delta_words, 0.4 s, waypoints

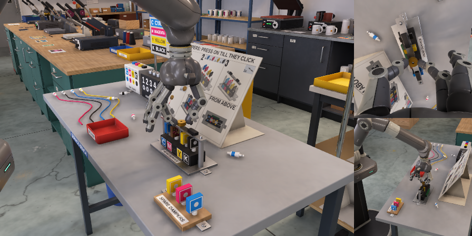R 7 332 825, 0 100 0, -98 0 -22, 21, tips 0 -23 176, 30 95 176, 0 21 178, -30 96 176. Camera 1332, -1 37 93, 100 2 0

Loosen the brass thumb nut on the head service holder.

R up 1 ccw 5 close 9t500501500i500500500m500498500r500500500
